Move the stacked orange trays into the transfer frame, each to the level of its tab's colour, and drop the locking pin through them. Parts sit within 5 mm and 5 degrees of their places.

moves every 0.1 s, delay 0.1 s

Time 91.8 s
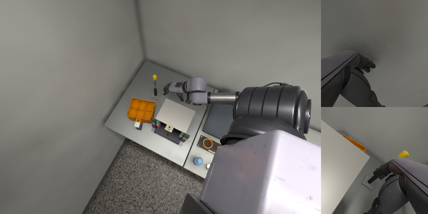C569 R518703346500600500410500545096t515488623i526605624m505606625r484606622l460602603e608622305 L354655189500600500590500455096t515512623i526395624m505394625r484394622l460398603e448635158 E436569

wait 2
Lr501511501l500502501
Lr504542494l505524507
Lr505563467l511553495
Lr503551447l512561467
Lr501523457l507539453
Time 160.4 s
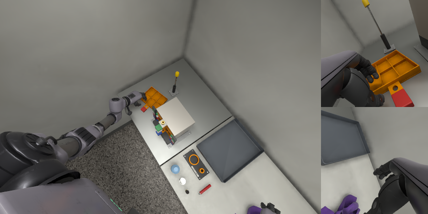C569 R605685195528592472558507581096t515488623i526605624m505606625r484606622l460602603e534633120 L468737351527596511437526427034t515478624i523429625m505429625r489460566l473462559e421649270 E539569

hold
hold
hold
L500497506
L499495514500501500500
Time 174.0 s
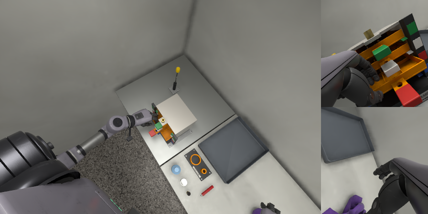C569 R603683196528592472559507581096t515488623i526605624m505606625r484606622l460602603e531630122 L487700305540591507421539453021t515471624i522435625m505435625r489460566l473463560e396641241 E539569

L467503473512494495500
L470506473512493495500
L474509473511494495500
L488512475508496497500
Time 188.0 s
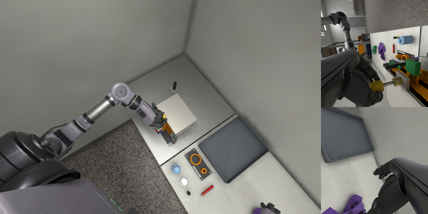C569 R603683196528592472559507581096t515488623i526605624m505606625r484606622l460602603e531630122 L502663301580557517479501598017t514471624i522438626m505440625r488457556l472460551e401641268 E539569

L500513500
L500508500
L499509499
hold
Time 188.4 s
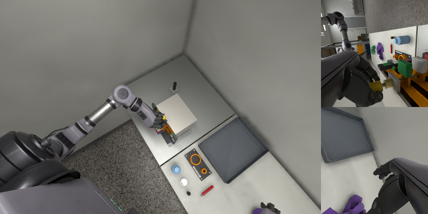C569 R603683196528592472559507581096t515488623i526605624m505606625r484606622l460602603e531630122 L502668301580557517479500598017t514471624i522439626m505441625r488457556l472460551e402642266 E539569

hold
L498501499
hold
Lt504485495i499507497m500506497
L499500499499500501500t501495499i500502499m500502499
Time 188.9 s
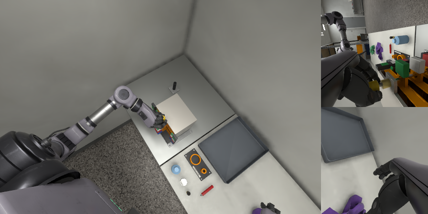C569 R603682196528592472559507581096t515488623i526605624m505606625r484606622l460602603e531630122 L502669301580557518478500598014t513470624i522441625m505441624r488457556l472460551e402643266 E539569

L500500499t500501500i500499500m500499500
hold
Lt500501500i500499500m500499500
Li500498500m500499500
L500499500t501502500i500496500m500497500
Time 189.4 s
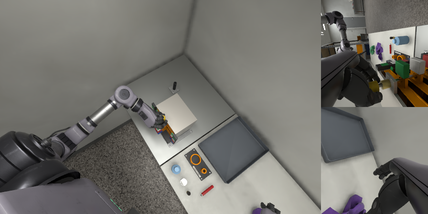C569 R603683196528592472559507581096t515488623i526605624m505606625r484606622l460602603e531630122 L502669301580558517478501598018t512472624i522439625m505440625r488457556l472460551e403643266 E539569

Lt502506500i501492500m500492500r500501503l500501502
L499499500t502510499i501490500m500489500r500501505l500501504
L496497499t502511500i501488501m500487501r500501505l500501504
L492494498t501510500i501488500m500488500r500501505l500501505
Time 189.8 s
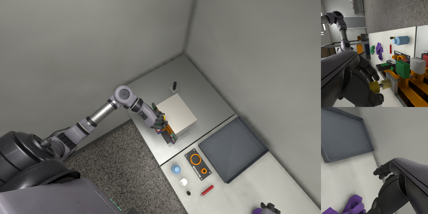C569 R603683196528592472559507581096t515488623i526605624m505606625r484606622l460602603e531630122 L502669301580558517478501598030t514478624i522432625m505433625r488458559l473461553e403643266 E539569

L486490497t500510500i501489500m500488500r500501505l500501504
L480485496t500507500i501492500m500491500r500501504l500501503
L474480495t500504500
L470475494501500499500l500500501
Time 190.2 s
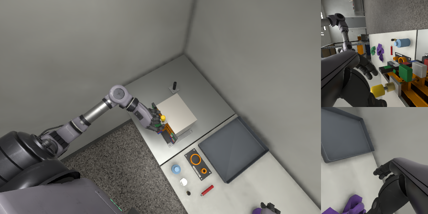C569 R603683196528592472559507581096t515488623i526605624m505606625r484606622l460602603e531630122 L497665299579558517478501598057t515490624i524418625m505418625r489459565l473462558e395639268 E539569

L468474493i500499500
L471475493
L478480494
L485487497
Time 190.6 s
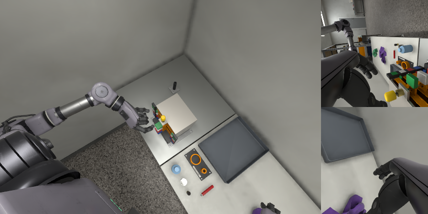C569 R603683196528592472559507581096t515488623i526605624m505606625r484606622l460602603e532630122 L484654297580558518478500598060t515491624i524416626m505416625r489460565l473462559e375620275 E539569

L493494499
hold
L500500500
hold
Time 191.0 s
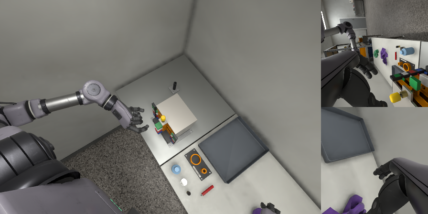C569 R602683196528592472559507581096t515488623i526605624m505606625r484606622l460602603e531630122 L480651296580558518478500598060t515491624i524416626m505416625r489460565l473462559e368608281 E539569

L501501500
L507505500
L514509501
L523515502
